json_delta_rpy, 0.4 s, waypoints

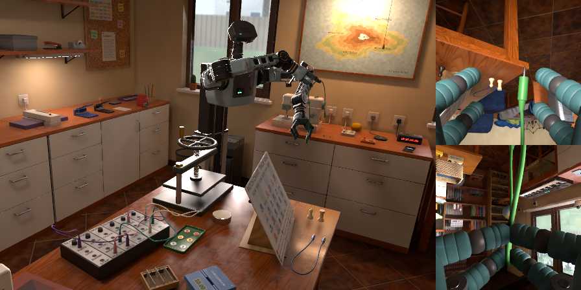R 552 9 1292, 61 61 -50, -71 71 0, 0, tips 19 -5 109, 19 7 109, -19 7 129, -19 -6 129. L 492 60 1001, 45 -45 -77, 71 71 0, 48, tips 19 32 131, 19 -32 131, -19 -32 131, -19 32 131. Base. Camera 1348 -1650 1509, -62 73 -30, 75 66 6

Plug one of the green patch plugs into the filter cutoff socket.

{"right": {"position": {"x": -0.2, "y": -0.1, "z": 0.1}, "thumb": {"thumb_x": 0.0, "thumb_y": 12.9, "thumb_z": -11.1}, "index": {"index_x": 0.0, "index_y": -20.1, "index_z": -20.8}, "middle": {"middle_x": 0.0, "middle_y": -3.5, "middle_z": -1.4}, "ring": {"ring_x": 0.0, "ring_y": 4.0, "ring_z": -1.4}}, "left": {"position": {"x": -0.1, "y": 0.1, "z": 0.0}, "thumb": {"thumb_x": 0.0, "thumb_y": 0.2, "thumb_z": 0.0}, "index": {"index_x": 0.0, "index_y": 0.6, "index_z": 0.8}, "middle": {"middle_x": 0.0, "middle_y": -0.2, "middle_z": 0.2}, "ring": {"ring_x": 0.0, "ring_y": 0.1, "ring_z": 0.3}}}
